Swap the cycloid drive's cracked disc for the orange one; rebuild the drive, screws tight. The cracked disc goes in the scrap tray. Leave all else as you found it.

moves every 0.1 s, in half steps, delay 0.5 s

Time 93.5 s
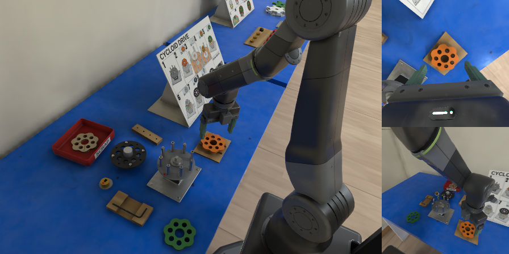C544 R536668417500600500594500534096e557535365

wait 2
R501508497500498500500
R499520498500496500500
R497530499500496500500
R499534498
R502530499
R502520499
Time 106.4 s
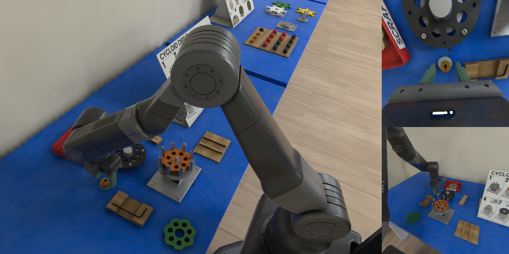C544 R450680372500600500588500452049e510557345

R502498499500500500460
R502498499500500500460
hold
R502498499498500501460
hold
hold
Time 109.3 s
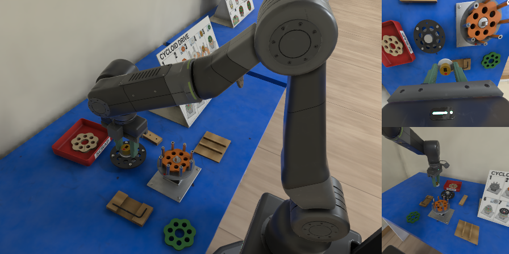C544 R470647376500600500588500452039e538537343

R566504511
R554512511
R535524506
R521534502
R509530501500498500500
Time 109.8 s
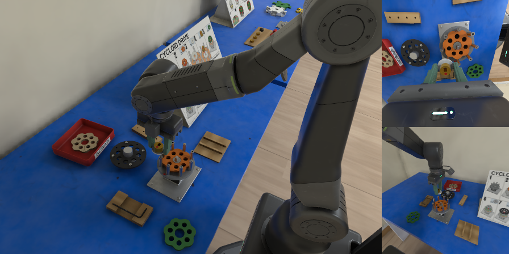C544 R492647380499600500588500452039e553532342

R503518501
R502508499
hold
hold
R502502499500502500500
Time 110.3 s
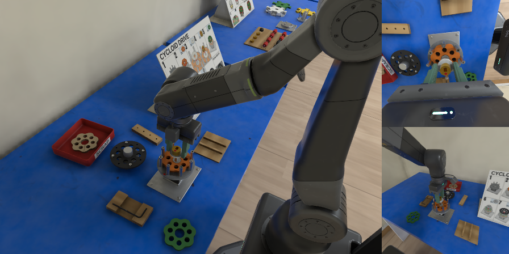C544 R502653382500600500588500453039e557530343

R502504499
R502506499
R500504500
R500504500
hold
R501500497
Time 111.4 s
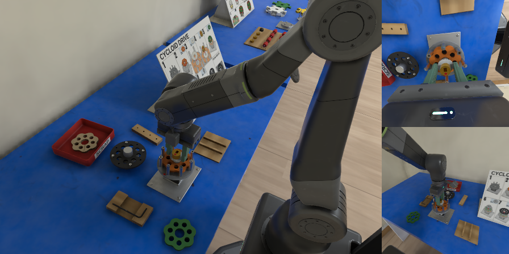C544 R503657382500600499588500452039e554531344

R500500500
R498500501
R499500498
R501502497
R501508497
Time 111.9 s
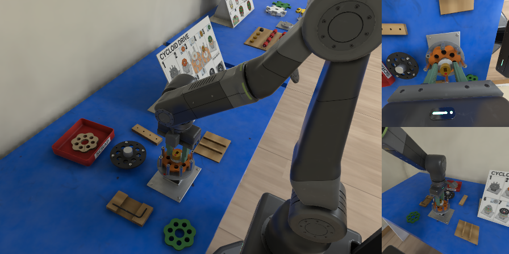C544 R503657382500600499588500452039e554531344

R502514499
R502516499
R502514499
hold
hold
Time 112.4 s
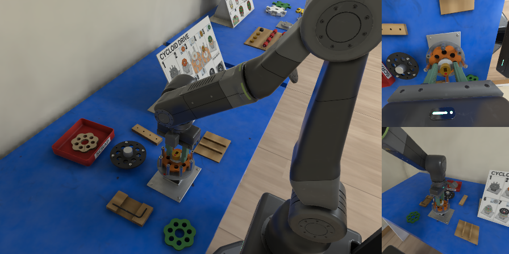C544 R502658382500600500588500452039e554532344

hold
R500500500
hold
hold
hold
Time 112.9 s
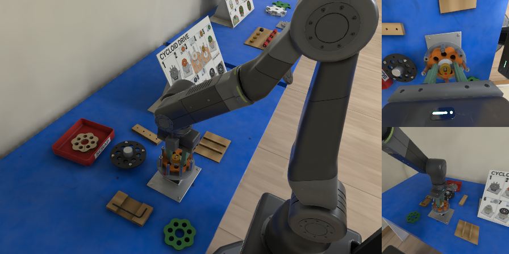C544 R503661382500600499588500452039e551533345

R502500499500500500510
hold
hold
hold
hold
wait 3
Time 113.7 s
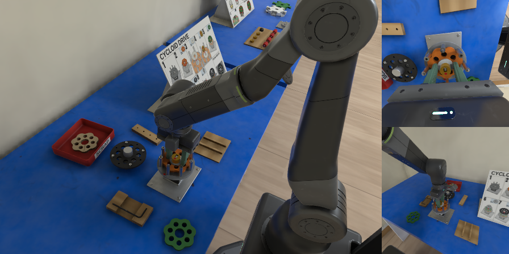C544 R503661382500600500588500452039e551533345

R502484499
R502470499
R502454499
R499444498500498500540
R502446487500496500540
R504456472500494500540
R507474448500488500540
R508492424500482500500
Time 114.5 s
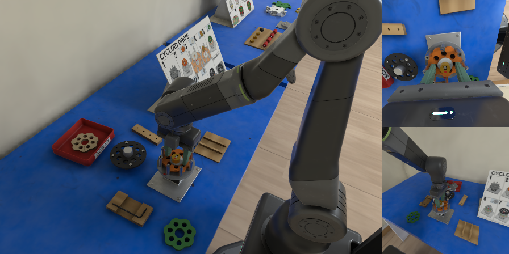C544 R503658382500600499588500452049e553532344

R509500409500476500500
R511502402500474500500
R511502400500474500500
R511506400500476500500
R509522407498478501500
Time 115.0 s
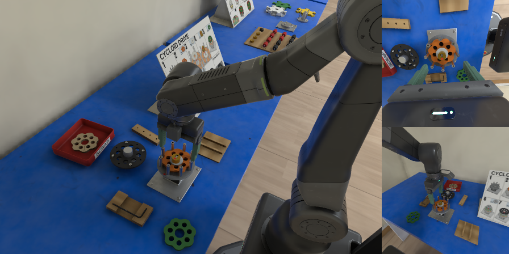C544 R503646375500600500590500457097e564529338

R508540420497480499500
R505566444497486499500
R503584468498492501500
R502588487498496501500
R501580496
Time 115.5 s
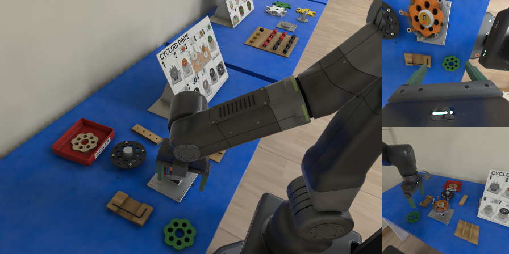C544 R506647349500600501598500479097e574527332

R500556500
R503532501
R503514501
hold
hold
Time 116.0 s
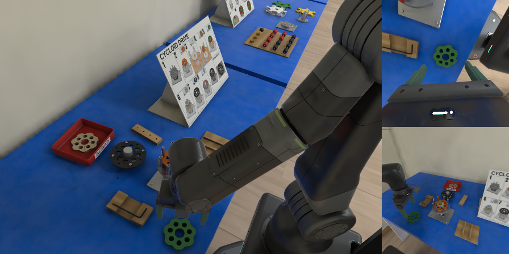C544 R508665335500600500600500491097e558530327

hold
hold
hold
hold
R503510501
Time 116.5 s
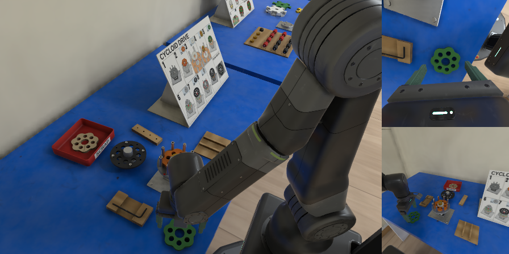C544 R508674335500600500600500490097e548533326

R503520501
R500530500
R500536500
R503530501
R503520501
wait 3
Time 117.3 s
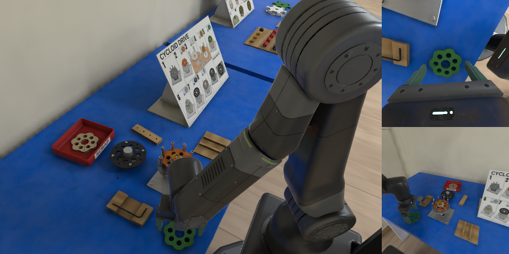C544 R508679335500600500600500490097e543535325

R500500500500500500460
R500500500500500500460
R502500499500500500460
R503498501500500500460
R503500501500500500490
R500500500501500502490
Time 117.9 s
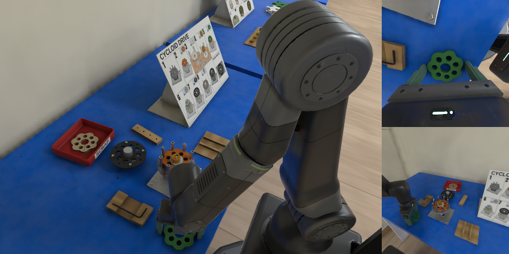C544 R508683335500600500600500490097e538537324

R500498500501500502490
R501500502500500500500
R503500501
hold
hold
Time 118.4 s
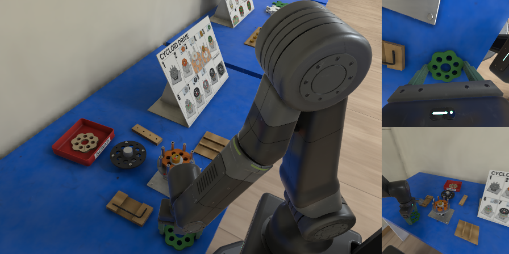C544 R508683335500600500600500490088e537538324

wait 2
R500486500
R500470500
R503446501
R503424501
R501406502
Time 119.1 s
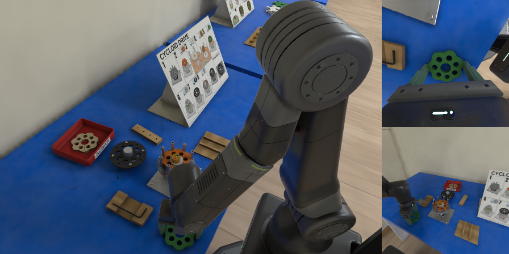C544 R508683335500600500600500491088e537537324

R501400504
R500404519
R496416541
R492442569
R491470591
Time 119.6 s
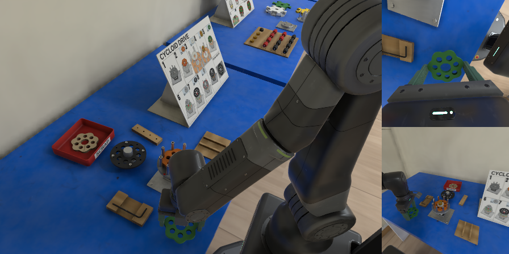C544 R508669335500600500600500491088e551532326

R488488602
R489498604
R489502606
R489502604
R491510586502502499500
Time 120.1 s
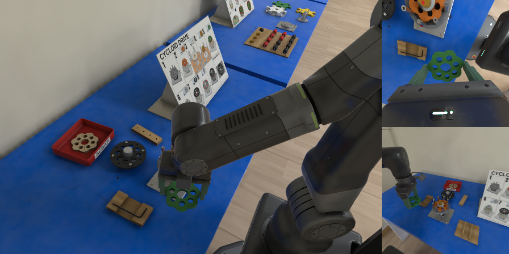C544 R507647347500600500600500491088e574527331

R493520565
R497526539
R498526515
R501516502
R500504500
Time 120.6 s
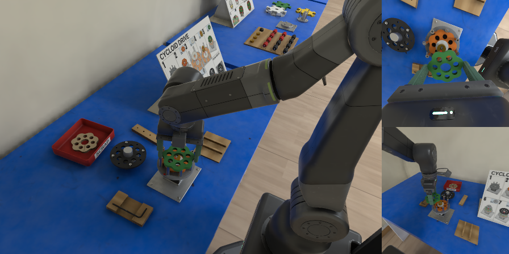C544 R503647375500600499600500490088e565528338

hold
hold
R502504499
R500506500
R500506500500498500500
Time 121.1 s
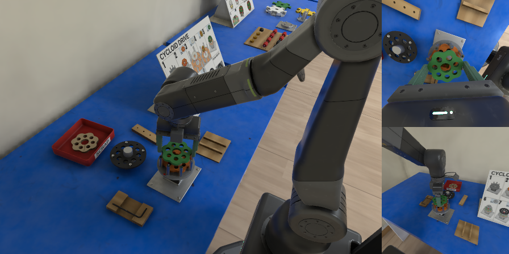C544 R502652382500600500599500490088e558530342

R502506499
R502504499
R499502498
hold
hold
R502500499
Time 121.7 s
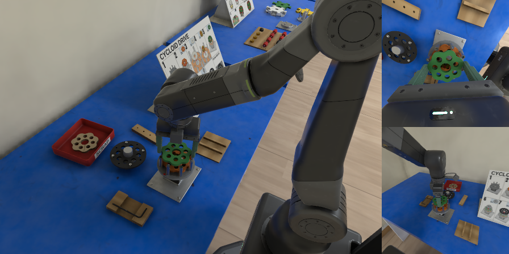C544 R502653382500600500600500490088e557531343

hold
R503500501
R503502501
hold
R499500498
R499502498
R502506499
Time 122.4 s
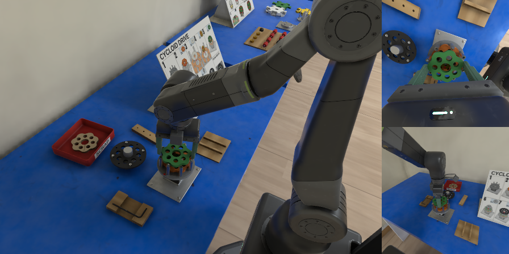C544 R502654382500600500600500491088e556531343

hold
hold
hold
R502502499
hold
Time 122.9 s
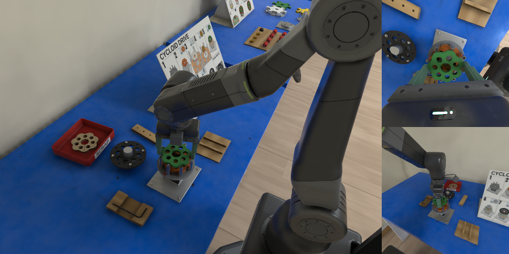C544 R502655382500600500600500491088e555531343

R500502500
hold
R499500498
R501500497
hold
R504502499
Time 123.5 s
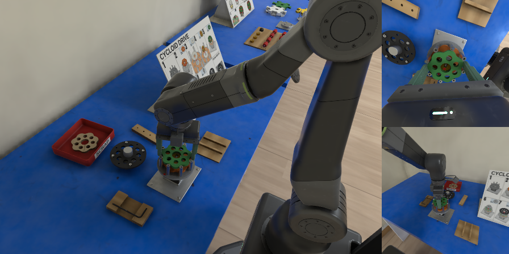C544 R502656382500600500600500491088e555531344

R503502501
hold
R501502502
R498502501
R499506498
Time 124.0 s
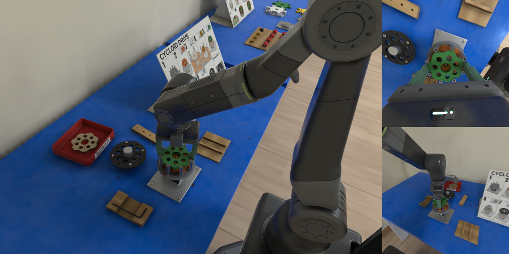C544 R502656382500600500600500491088e554531344

R501512497
R502514499
R502512499
R502506499
hold
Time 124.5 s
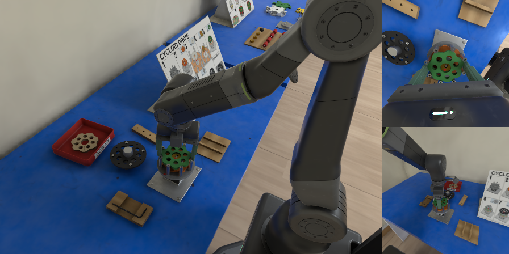C544 R502657382500600500600500490088e554532344

hold
R502500499500500500510
hold
hold
hold
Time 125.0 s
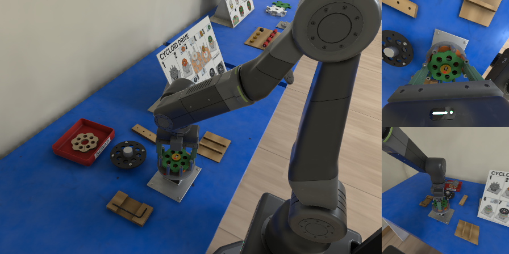C544 R502660382500600500600500490088e551532345

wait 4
R500488500
R500474500
R502458499
R500448500500500500460
R489448504500500500460
R471458509500500500460
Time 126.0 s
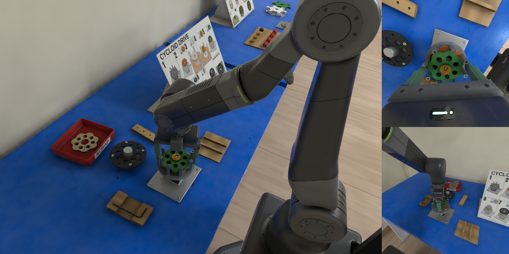C544 R502660382500600500600500491098e551532345

R445476519
R423494528
R408502535500500500463
R403504537
R406514536
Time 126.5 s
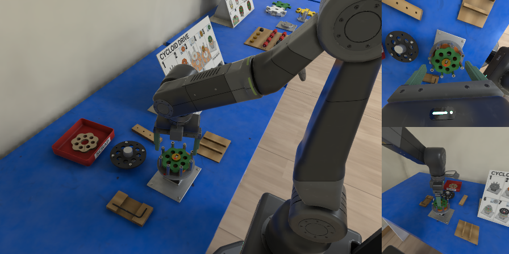C544 R501649382500600500600500491098e558530342

R413526531
R436546524
R461560514
R483550507
R494532502
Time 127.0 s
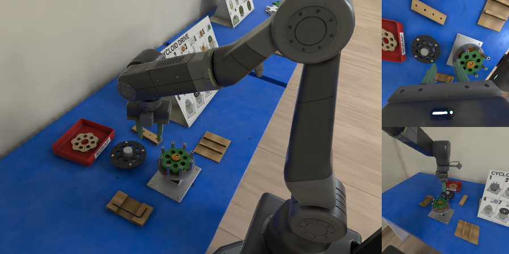C544 R480647390500600500600500491044e543536348

R500516500
hold
hold
hold
hold
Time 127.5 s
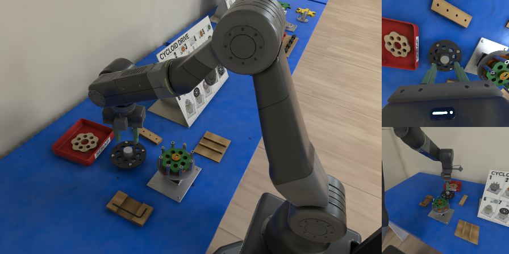C544 R464659396501600500600499491044e526546354

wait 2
R502510499
R502522499
R502536499
R502542499
R502536499
R502524499
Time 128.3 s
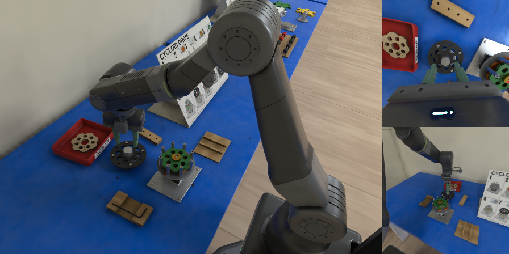C544 R464661396500600500600500491044e525547354

R502510499
hold
hold
R502498499500500500460
R502498499500500500460
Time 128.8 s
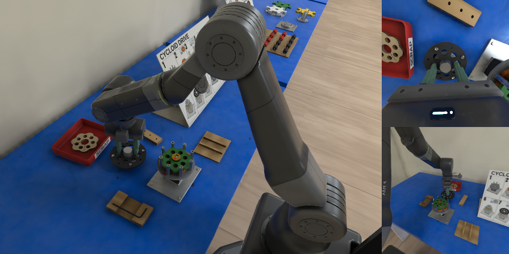C544 R464671396500600500600500491044e521550356

R502500499500500500460
R502500499500500500460
hold
hold
hold
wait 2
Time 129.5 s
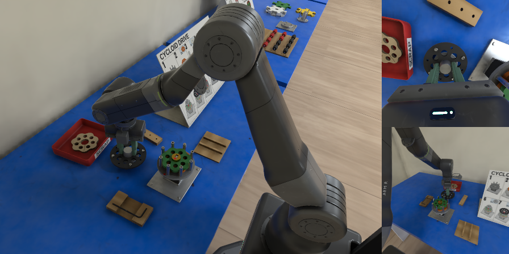C544 R464672396500600500600500491030e520551356

hold
R502492499
R502484499
R502466499
R502450499
R500434500
R500426500
R502420499
R503420497
R513424494
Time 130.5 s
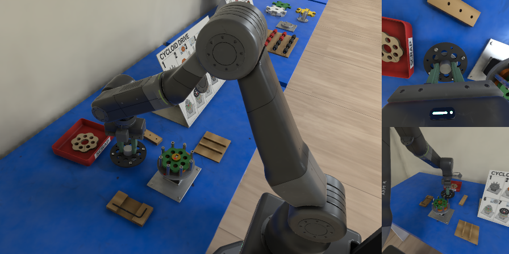C544 R464669396500600500600500490029e522550356

R526430490
R544444486
R557460480
R566476475
R571488474
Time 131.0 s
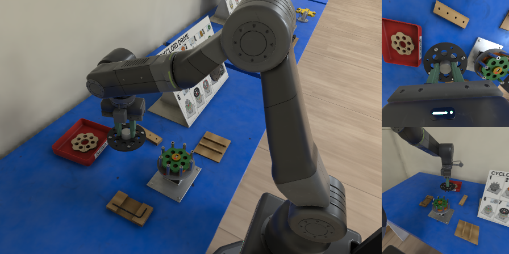C544 R464649396500600500600500491029e531543352

R576496474
R576498474
R573498473
R569498474
R558508478
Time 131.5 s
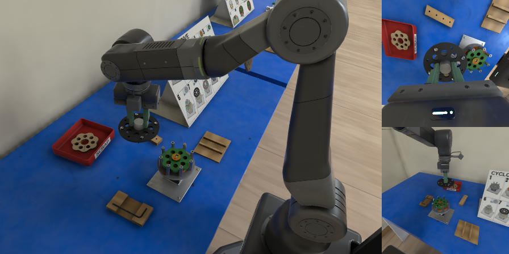C544 R476636391500600500600500491029e546535347

R543520484
R524532490
R511536496
R504530499
R502518499
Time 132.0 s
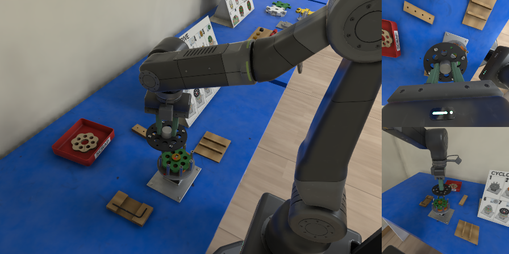C544 R496636384500600500600500491029e562529341

hold
hold
hold
R500502500
R500506500
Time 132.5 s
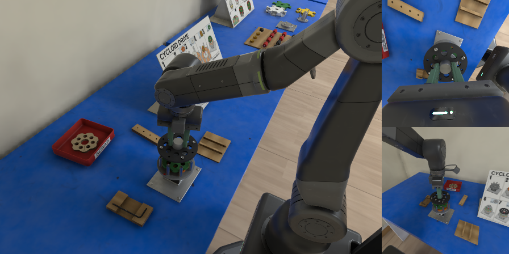C544 R503644382500600500600500491029e563529340

R502506499
R501502497
R499502498
R500502500
hold
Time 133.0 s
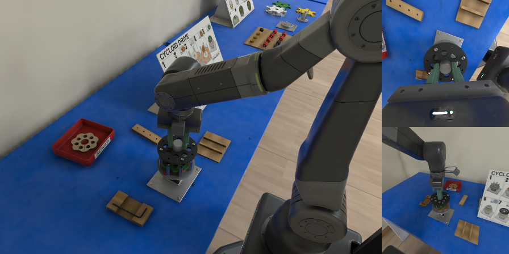C544 R503646382500600500600500491029e562529341

R502500499
R503500497
R504502499
R502504499
R500506500
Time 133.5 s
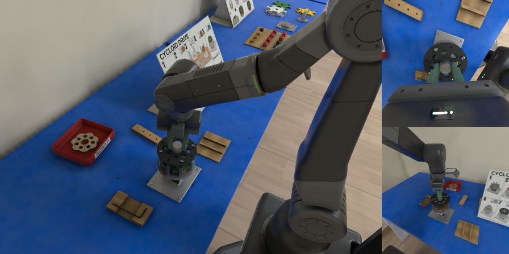C544 R502647382500600500600500491029e561529341

R500506500
R502506499
R502504499
R500502500
hold
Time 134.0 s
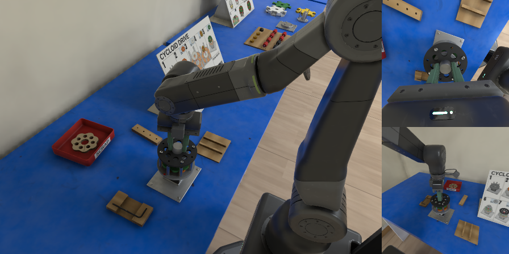C544 R503649382500600500600500490029e560530341

R501498497
R503498497
R502500499
hold
R501500502
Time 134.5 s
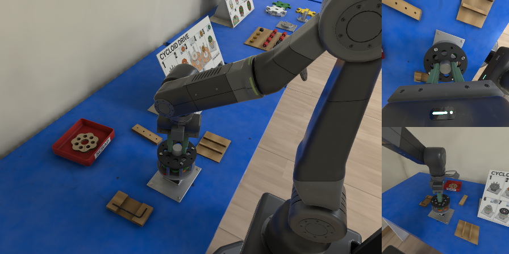C544 R502651382500600500600500490029e559530342

hold
R500500500
R499500498
R501500497
hold
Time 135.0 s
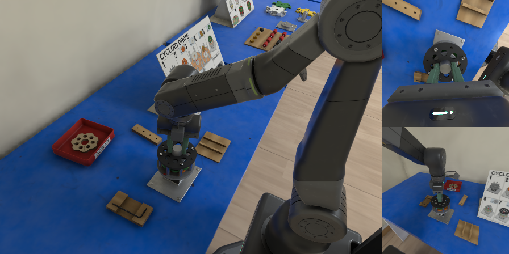C544 R503651382500600500600500491029e559530342

R502500499
hold
hold
hold
hold
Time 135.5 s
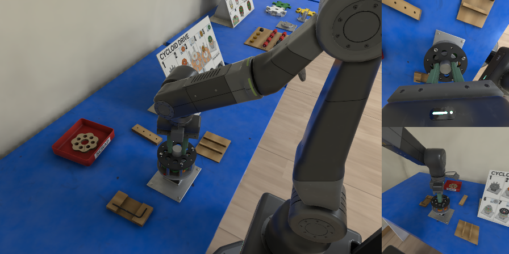C544 R503651382500600500600500490029e558530342

hold
R502500499500500500515
hold
hold
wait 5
R500484500
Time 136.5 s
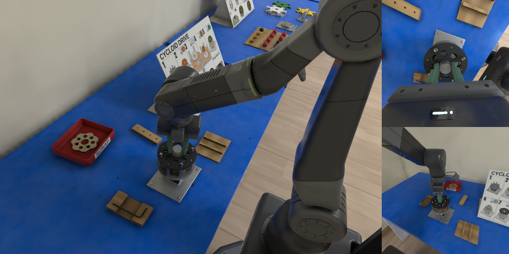C544 R503652382500600500600500491037e558530342

R499472503500498500468
R498470513500488500500
R492478530500476500500
R488488548500462500500
R484500557500454500500
R487512546500462500500
R492524528500476500500
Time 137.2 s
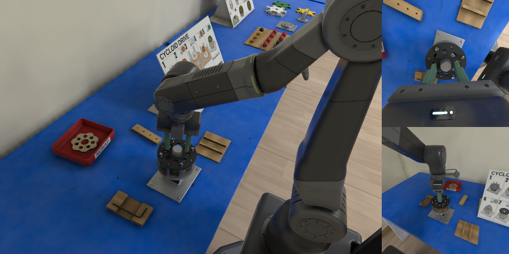C544 R502648383500600500600500492044e560530342

R497528511500488500500
R501526504
R502516499
hold
R495498497
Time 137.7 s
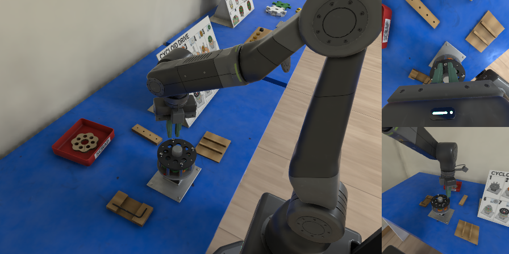C544 R499648395500600500597500526012e555532347

R491498492
R499500477
R507498462501500502500
R516498470
R521498493
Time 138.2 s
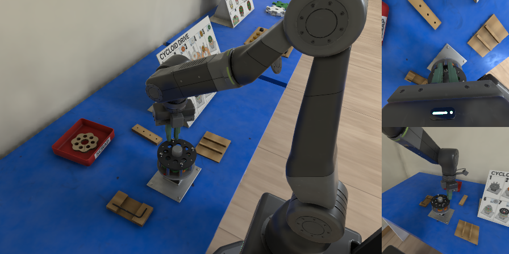C544 R498652396500600499596500529012e551533350

R510500524
R494498542
R485498534
R483500505
R492500473
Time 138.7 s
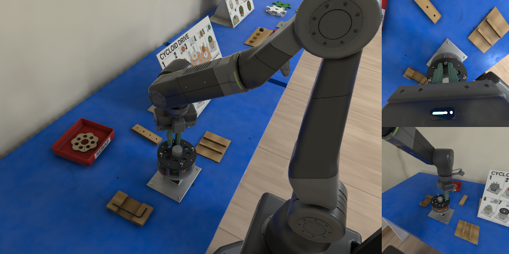C544 R500652391500600500596500529012e553532347

R508498458
R517498467
R521498493
R512500524
R494498542
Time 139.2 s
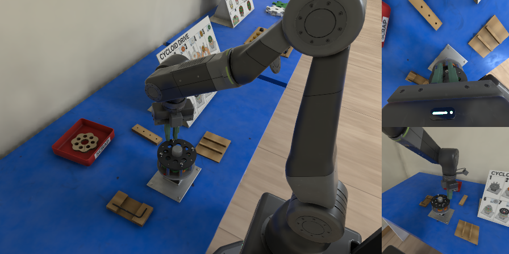C544 R498652396500600500596500529014e551533350

R485498532
R483500505
R494500473
R510498457
R517498467
